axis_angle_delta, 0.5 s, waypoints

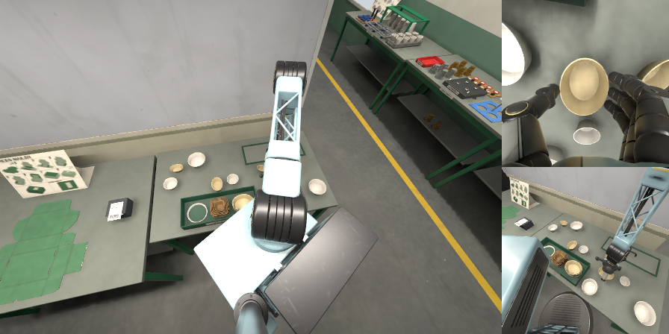R 339 -348 49, 2 -1 -100, 90 -44 2, 87, tips 0 -58 176, 30 48 178, 0 52 178, -30 50 178. Base. Camera -8 157 1185, 40 -35 -85, -66 -75 0

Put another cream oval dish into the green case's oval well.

position: 0.0 0.0 0.0; rotation: 0.67 -0.74 -0.01 0.5; gripper: 8.9; thumb: 0.0 0.0 0.0; index: 0.0 -0.4 0.0; middle: 0.0 0.0 0.0; ring: 0.0 -0.8 0.0
base: 0.0 0.0 -0.1
